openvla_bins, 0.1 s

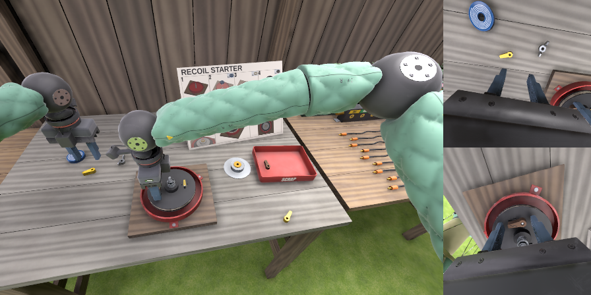R -184 112 567, -6 71 70, -19 -70 69, 56. L -404 24 594, -6 71 70, 99 -4 12, 44. Base. Camera 560, 6 -71 -70

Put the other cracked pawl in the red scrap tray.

128 128 128 128 128 128 36 128 128 128 128 128 128 102 128 128 128
